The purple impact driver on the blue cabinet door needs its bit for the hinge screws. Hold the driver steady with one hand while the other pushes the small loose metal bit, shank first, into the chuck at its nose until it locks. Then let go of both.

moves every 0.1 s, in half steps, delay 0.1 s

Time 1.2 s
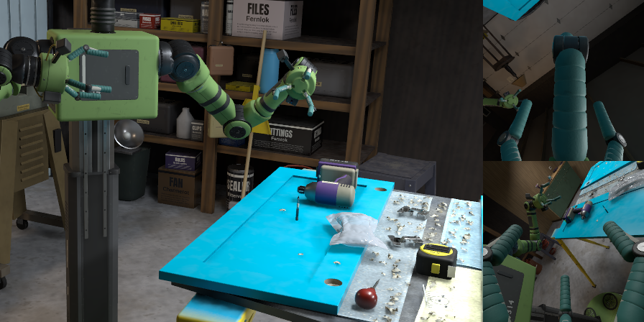C516 R428562620591513538536519409102e331601626 L539575683487517402598486484102e501611765

hold
Le502508487
Le503522465
Le507532444
Le510538429
Le511536420
Le512532416
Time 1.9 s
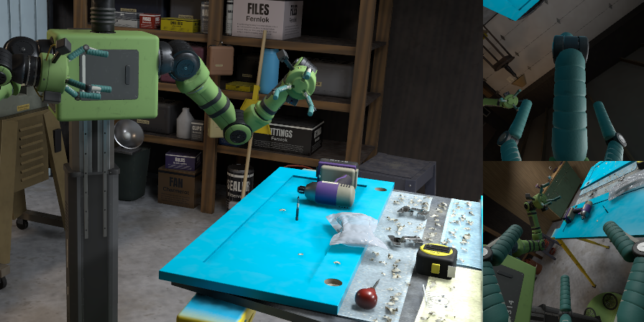C516 R428562620591513538535519409102e331601626 L539575683487517402598486484102e502616755

Le511526414
Le513522412
L500500500502500500460e512516418
L499502496505500493460e510506449
L496506491510498488460e508498488
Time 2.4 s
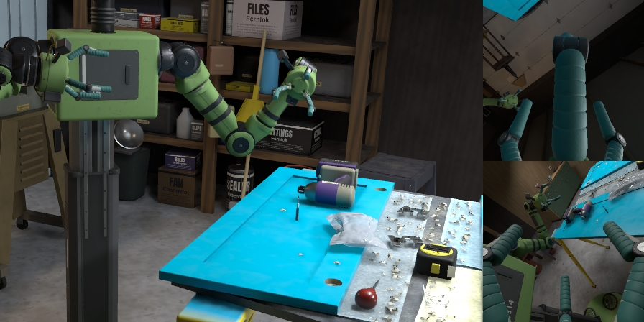C516 R428562620591513538535519409102e331601626 L539575683487517402598486484089e504621740

L493510483516498476460e505490527
L489518476524500467465e507482547
L489526465530502457500e513476546
L493534456538506447500e522468536
L502542449544510436500e536458525
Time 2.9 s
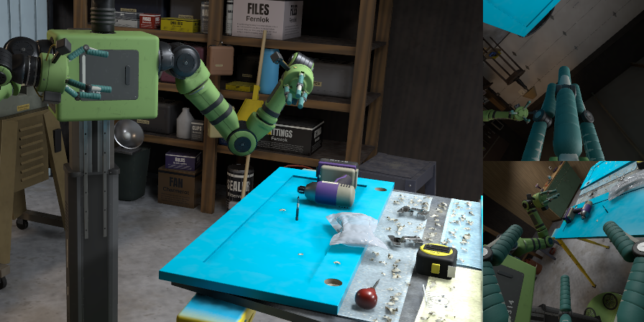C516 R428562621591513538536519409102e331601626 L538578679491532406594471482022e506617746

L513548444551516427500
L520552447555522420500
L519554453557530417500
L513556463558536415500
L505556473559540417500
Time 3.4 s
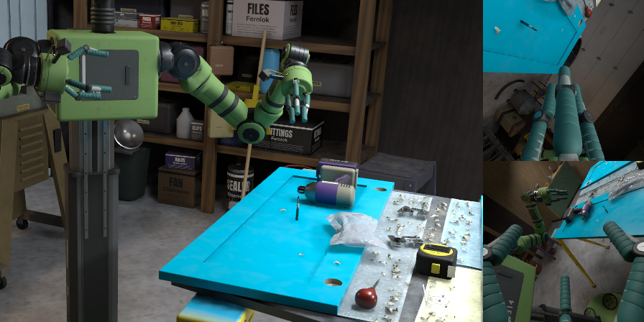C516 R428562620591513538535519409102e331601626 L540588669504562422567440456022e515606750

L498556480557544419500
L495556483556546422500
L493556485554550422500
L491556485556554422500
L489556486558558421500
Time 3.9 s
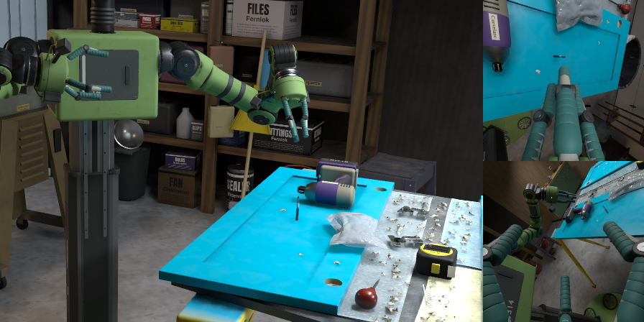C516 R428562620591513538535519409102e331601626 L540598665524580445515441421022e522592753

L489552484558558423500
L489546484550552433500e538390486
L491538485542544445500e533402479
L492534489534538455500e519454472
L491534487534538455500e508520460
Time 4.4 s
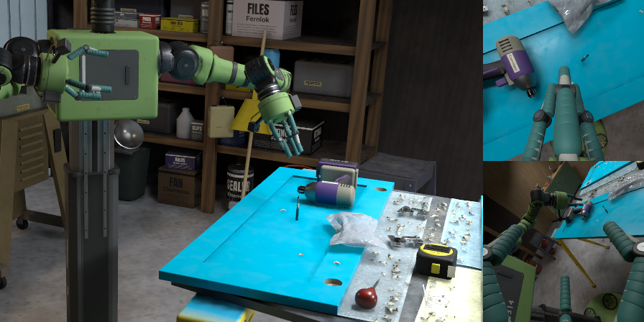C516 R428562620591513538535519409102e331601626 L538608662546580461464476410022e529574750

L484540481542544445500
L472548471548550433500
L458550464551552427500
L447550460551552427500
L443548460549548427500
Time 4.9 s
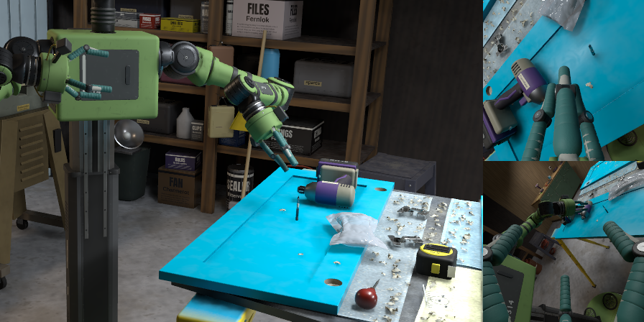C516 R428562620591513538535519409102e331601626 L534616658564568465438520424022e528590738

L446546464547544427500
L457544468543540430500
L470540473538536435500
L483536477533530442500
L493532483527524452500
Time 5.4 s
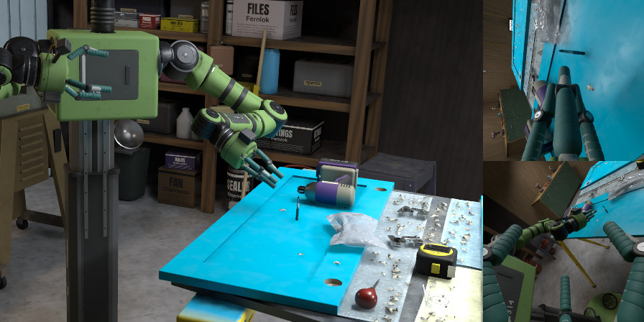C516 R428562620591513538535519409102e331601626 L525624651581545462441567455022e522602728

L499528486518516466500
L504522489512510479500
L505516493
L505510495501502496500
L502506498
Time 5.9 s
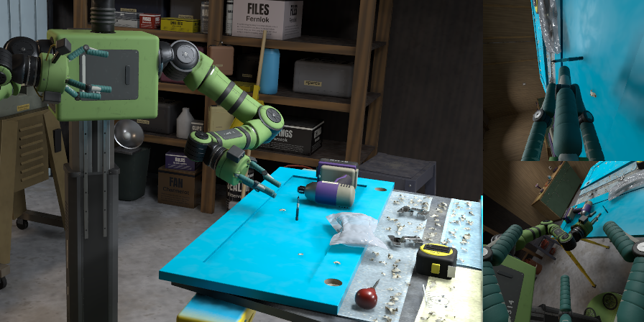C516 R428562620591513538535519409102e331601626 L525629649585533458452582468022e521604726

hold
L500502500500500500500
hold
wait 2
L512508498
L523518493
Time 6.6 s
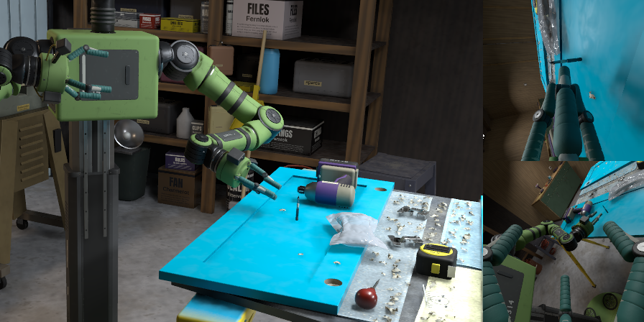C516 R428562620591513538536519409102e331601626 L525630649585533458453582468022e521604727

L540528486
L551534480
L556532476
L556528475
L550522476
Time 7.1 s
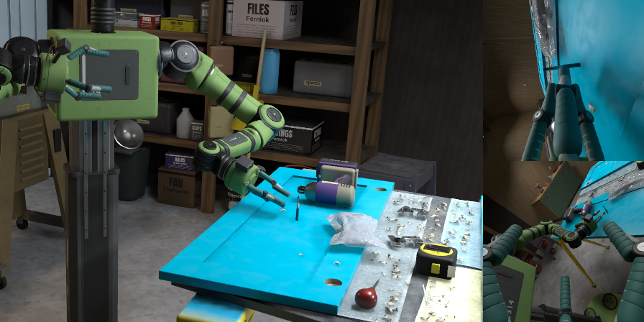C516 R428562620591513538536519409102e331601626 L533635645585532458453582468022e522603727

L545518479
L534514485
L524510489
hold
hold
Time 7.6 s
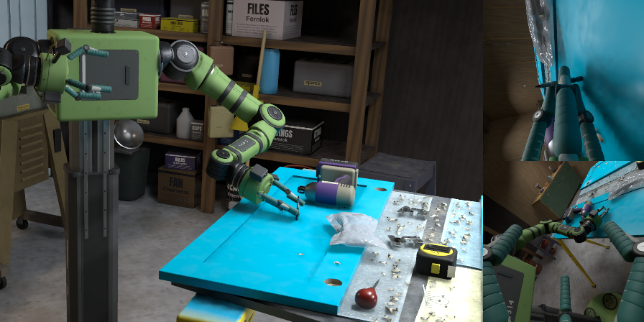C516 R428562620591513538535519409102e331601626 L541638642585532458453582468022e522603727

hold
hold
L500500500500500500478
hold
hold
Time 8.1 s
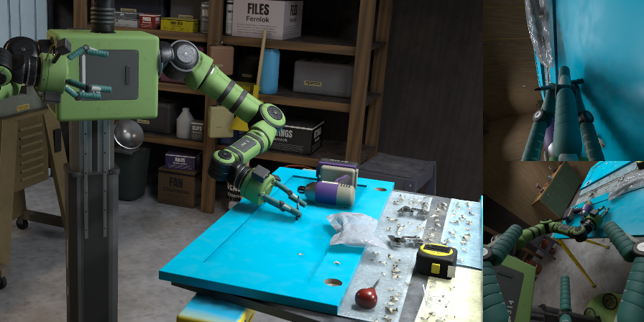C516 R428562620591513538536519409102e331601626 L541638642585533458453582468018e522603727

hold
hold
hold
R515512503491502496460 L498492500507508495500
R532528508480502492460 L496480499514518487500
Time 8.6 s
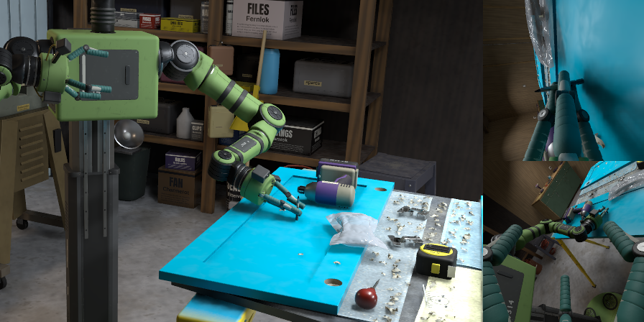C516 R428562620591513538536519409102e331601626 L541638642585532458453582468010e522602727

R562554516463506487460 L495458495525534475500
R588574521447508482460 L496438491535548462500
R611590525434510478460 L493424487543560451500
R622598527428512476500 L489418486549566441500
R628600529422512479500 L475420489551566437500
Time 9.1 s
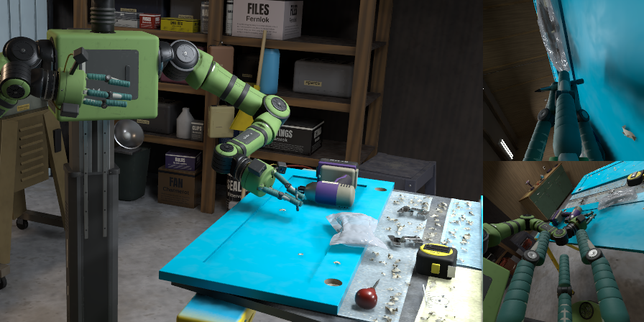C516 R442573623594514531532490406021e339610629 L540629640578525443466594495010e527592733

R630600529420512479500 L462424495550566433500
R634598528419512482500 L449432500549564429500
R636598526419512484500 L438440504546564425500
R638596525418512488500 L427452504544562422500
R640592525418512490500 L419462502541560420500
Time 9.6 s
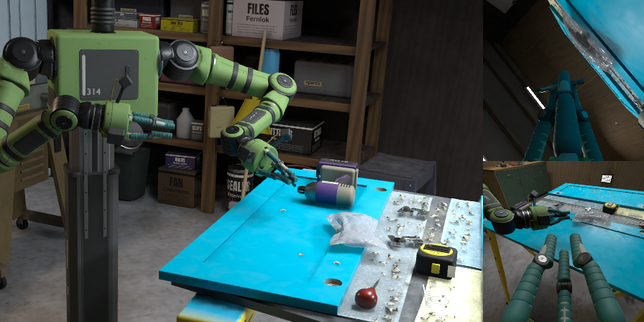C516 R467592628598514517521441422021e354620636 L532615640557517420517593531010e530578743

R637584524421512491500 L419476492537556421500
R635576520427512494500 L429486480532550426500
R624562516440510496500 L446494466525542440500
R608550511455508499500 L465498460517532454500
R585534507 L480500463511520471500
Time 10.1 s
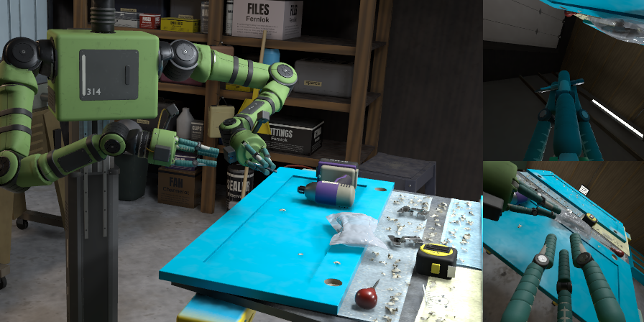C516 R492607632599513503513411457021e373624642 L519611637535514407568565535010e531575745

R560522504486502501500 L490502471
R535512501
L496500493
R506502499
hold
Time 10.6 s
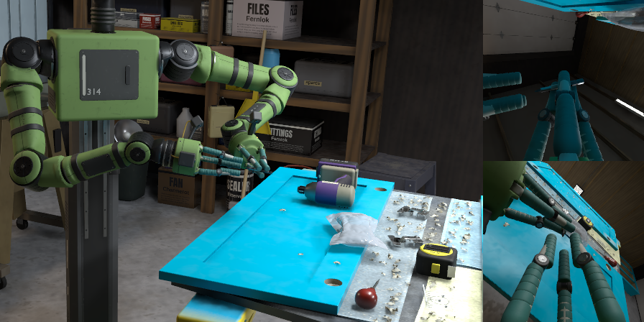C516 R502610633599514501513407465021e379623643 L517611633530514406576557532010e531577743

hold
hold
R509498502501504504500
R515498505499506506500
R524498507499508506500
R527502505
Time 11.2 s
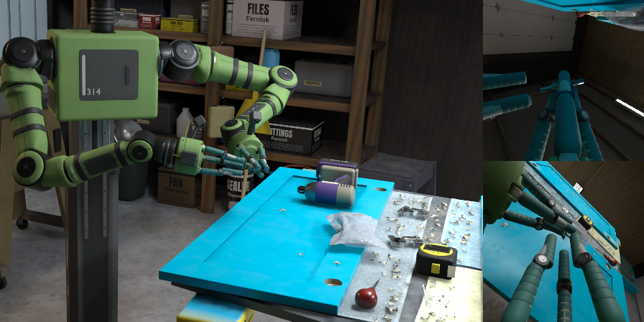C516 R503610633599515499514408464021e381623644 L516611632530514406576557532010e531577743

R527502503
R522504500
R516502499
R510502498
hold
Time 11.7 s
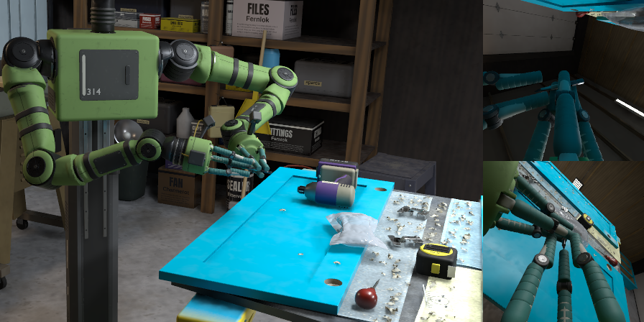C516 R508611633599517497515408464021e386623646 L517611632530514406576557532010e531577743

hold
R502500502
R502500502500500500479
hold
hold
hold
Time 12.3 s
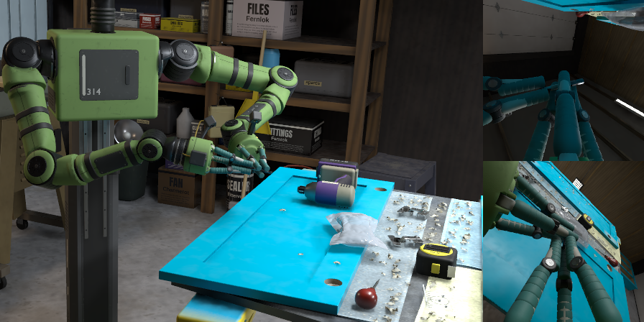C516 R508611633599517497515408465004e386622646 L517611632530514406575557532010e531577743

hold
hold
L500500500500500500512
hold
hold
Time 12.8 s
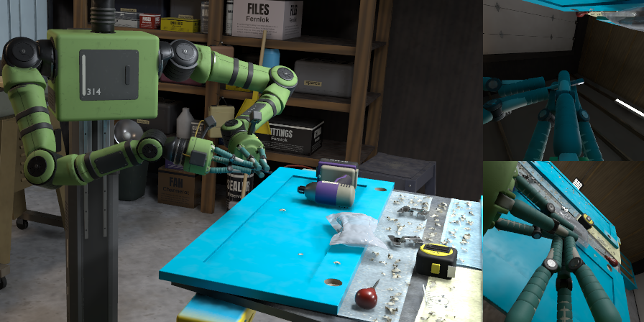C516 R508610633599517497514408465004e386623646 L517611633531514406575557533019e531577743

hold
L494498509
R502502502 L487494527
L484492542501498504500
L482492544502494510500
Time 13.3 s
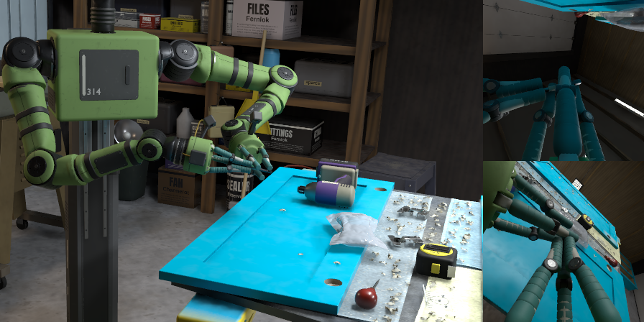C516 R508610634599517497515408464003e386623646 L517611634531514406575557533021e531575745

L495494546504486520540
L514494550506474531540
L546492558507462545540
L584490565505450556536
R502502502 L616490569503440565500
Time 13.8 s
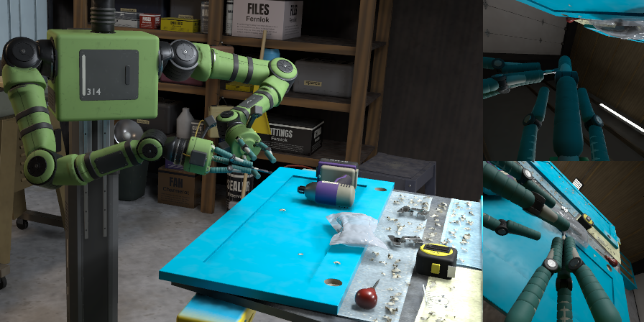C516 R508611633599517497515408464003e386622646 L519610644540523411559568544070e530568750

R502506502500498498500 L637490573501434567500
R504508499501498496500 L640490580497430568500
R506510499501498494500 L631492586491426569500e474440552
R506512499501500494500 L615494593487422568500e473450546
R508514498499500494500 L599496596485420566500e474462542
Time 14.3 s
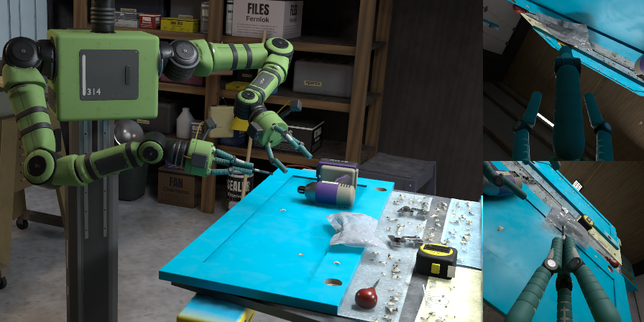C516 R509612633599515498513407464003e386622645 L543608658559545433502582557072e526555760

R508516498500498492500 L587496599482416565500
R510516500500498492500 L576498597478414564500
R510516498500498492500 L566500593476412562500
R510516498500498492500 L555504591473412558500
R508516498498498492500 L537506584472414555500
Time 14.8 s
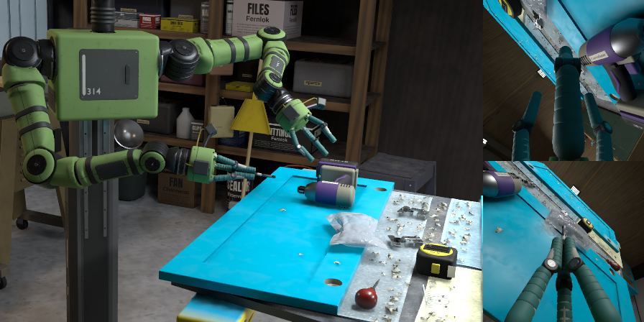C516 R511615633600510499509407464003e386621644 L560608676565565461441576529072e522549766

R508516498500498492500 L515510576470414553500
R508516498500498492500 L501514565469416551500
R510514498500500492500 L495518556471416547500
R508514498500500492500 L501522547472422542500
R508514498 L514528540473428538500
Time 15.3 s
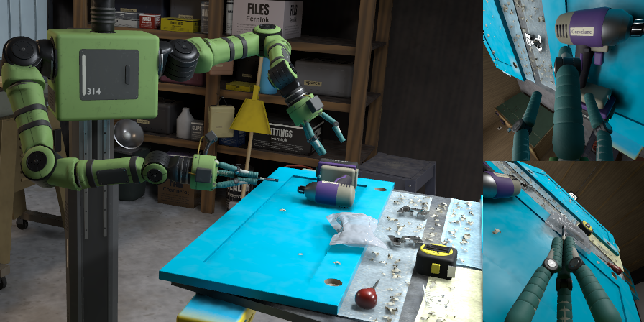C516 R512618633600504500504407465003e386619641 L563610690555581481417551475072e520548768

R508514498499498494500 L523534532478440533500
R506512499 L527536523482456524500
R505510497499498496500 L523534514489472515500
L518526507
R502504498502500498500 L509518502
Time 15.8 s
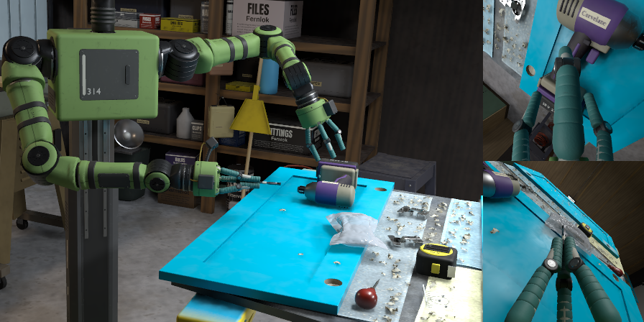C516 R514620632600501500501406465003e387615637 L567616695545588487424530442072e521549767

hold
hold
hold
hold
L508516500
L514530499500498502500
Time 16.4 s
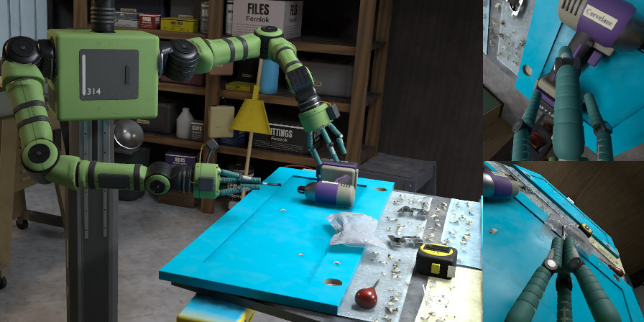C516 R514620632600500500500407464003e387615636 L567618695545588487425530441072e521549767

L524550497
L529562494
L533568493500498500500
L533566491
L529560492500498498500
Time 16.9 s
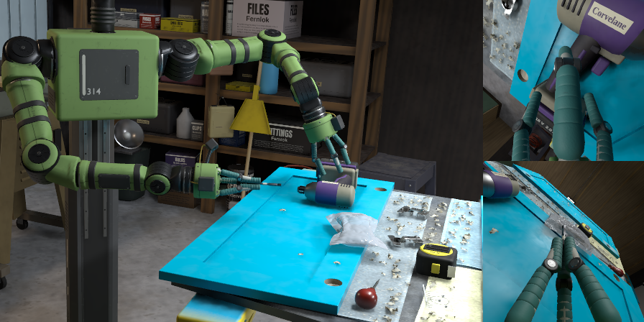C516 R514620632600500500500407464003e387615637 L572628694544589488425529440072e525553762

L525550493
L518540496
L514526497
L508514498
hold
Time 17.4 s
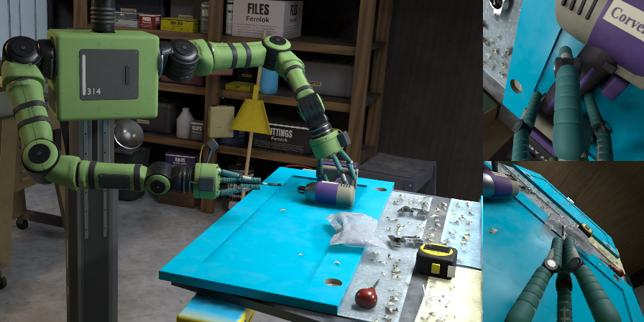C516 R514620632600500500500407464003e387615637 L576636693545588488426530440072e527556759

hold
hold
L500502500500500500460
L500500500500500500460
L500500500500500500460
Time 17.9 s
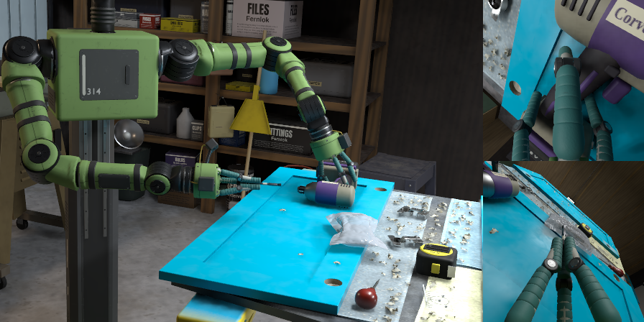C516 R514620632600500500500407464003e387615637 L577637693545588488426530440060e527557759

L500500500500500500460
L498502498500500502490
L498502498498498502490
L498502498498498502490
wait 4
L497482495498494502500
L497462486498490502500
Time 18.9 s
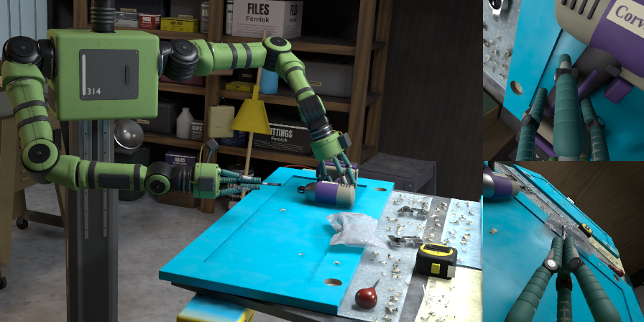C516 R514620632600500500500407464003e387615637 L577636693546588488426531441053e527557759

L494436460498486502500
L495410432498484500500
L485406405498482500500
L477410386498482500500
L473428375498480500500
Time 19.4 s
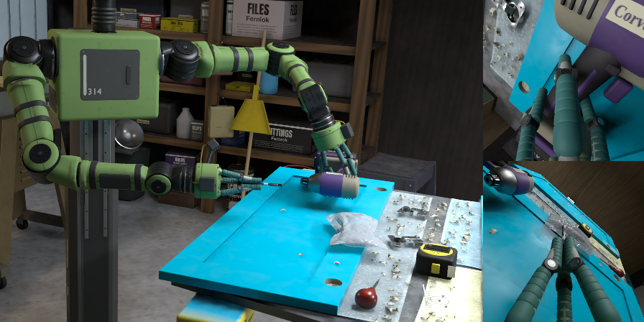C516 R514620632600500500500407464003e387615637 L575625681546589493432530433053e530562751

L468444372498480500500
L459462376500480500500e520552374
L450472384500482498500e512538375
L440482404500486498500
L434488427498490498500
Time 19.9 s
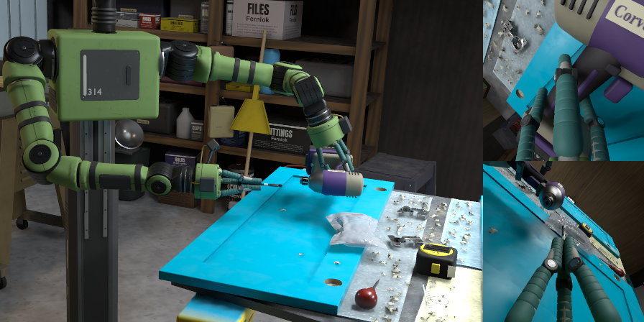C516 R514620632600500500500407464003e387615637 L568619658547588500442530424053e534572728

L438492457498494500500
L449494480
hold
L482492500
hold
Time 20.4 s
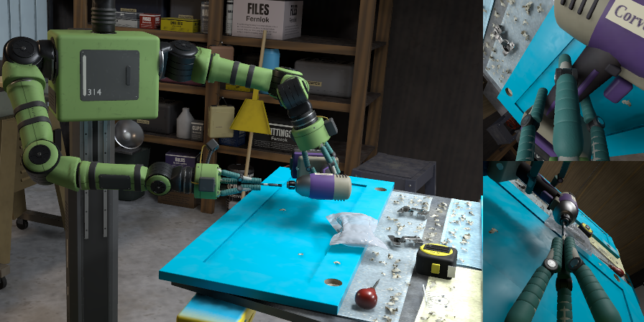C516 R514620632600500500500407464003e387615637 L560619653547588500444530423053e533573723

hold
hold
R496498503 L494492501501500504500
hold
hold
hold
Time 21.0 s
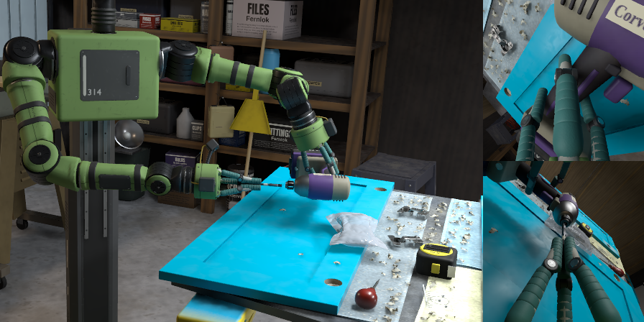C516 R514620632600500500500407464003e387616637 L560619653546589500444530423053e533574722

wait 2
R495496503 L494488501
L492488502
hold
L492488502
hold
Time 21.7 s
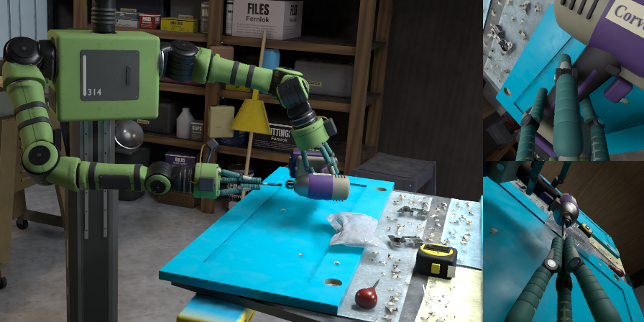C516 R514620632600500500500407464003e387616637 L559619653546589500444530423053e533574722

hold
R498494502500502500500
R500492500
R502490502
R504494499498502500500
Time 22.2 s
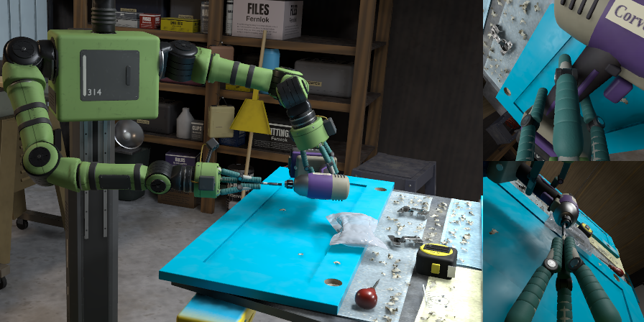C516 R514619632600500500500407464003e387617639 L559619653546589500444530423053e533573722

R504496499
R504498499
R504498501
R504496501
R505498503
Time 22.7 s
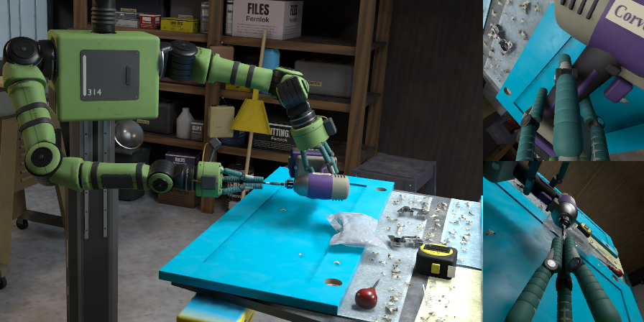C516 R516619632600501499500406465003e389617639 L559619653546589500444530423053e533573722

R506498501
R506498501
R506498501
hold
hold
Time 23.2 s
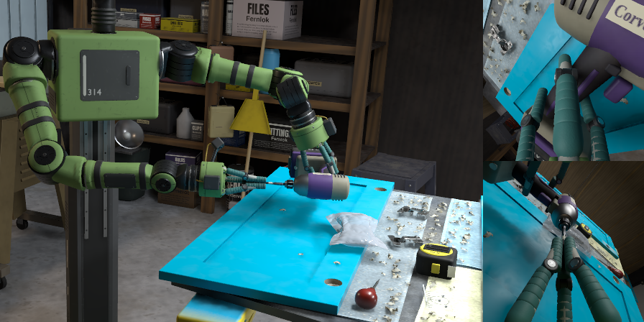C516 R517619632600501499500406465003e390616639 L559619653546589501444530423053e533573722

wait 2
R500498500
R504498501 L494490501498502502500
R510498500 L492490502498506502500
R515498501 L490490502498508502500
R516496501 L488490500500512502500
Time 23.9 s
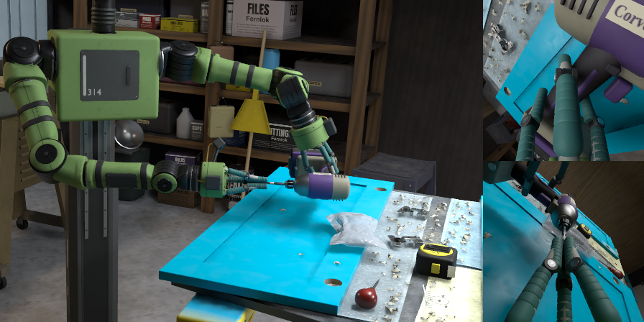C516 R518619632600500499500406465003e392614638 L560619653547588500444529422053e533573723

R519496502 L484492499500516502500
R520496500 L484490499500516502500
R522496500
hold
L477494496501518506500
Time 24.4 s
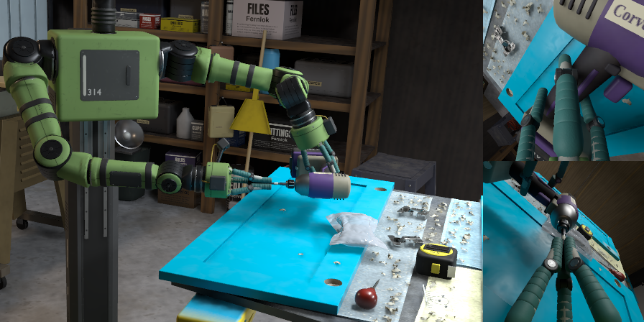C516 R521620632600501499501406465003e394612637 L560618653548588499444530423053e533573724

hold
hold
hold
R517490503
R523490504
R527490505
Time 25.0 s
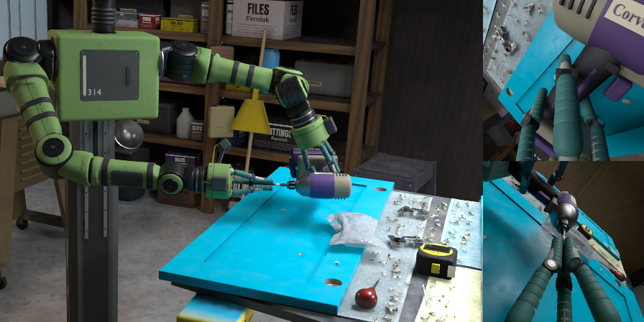C516 R522620631600501499501406465003e395611637 L560618653548588499444530423053e533573724

R527490505 L479494498
R525490505
R525490505
R522488506
hold
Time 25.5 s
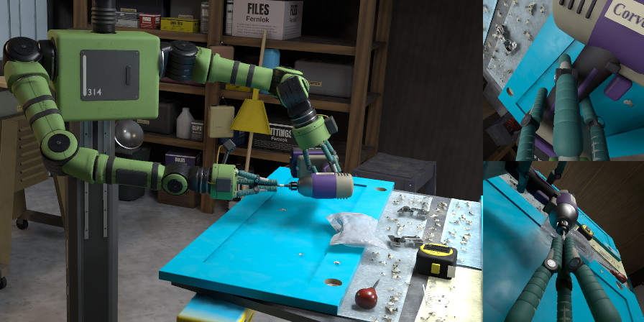C516 R524621631600502499501406465004e398608636 L561618654548588499445530422053e533573724

hold
hold
hold
R505486507 L472498493503516505500
R499486506 L476498495503512505500
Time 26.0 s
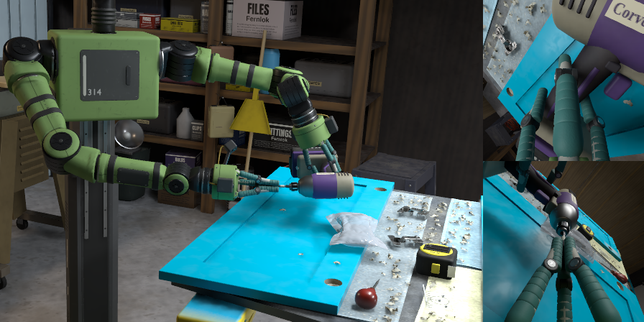C516 R525621631600502499501406465003e398608636 L561618654548588499445529422053e533573724

R493488507 L478498494503508505500
R489488508 L483496497505504505500
R489488508 L487496498505502503500
R491488508
L494494499502500500500
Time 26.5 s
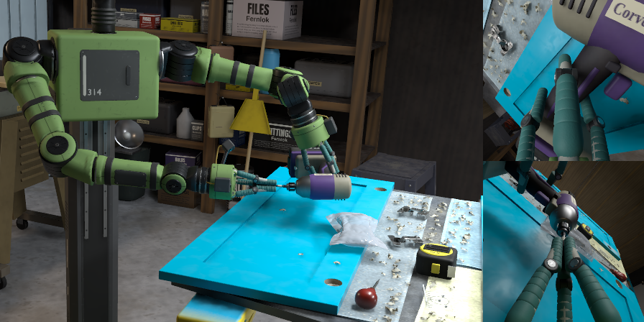C516 R523620631600502499501406465003e396611637 L560618653546589499443528423053e533573723

hold
R497492507
hold
hold
R491494506 L494492501
R487492505
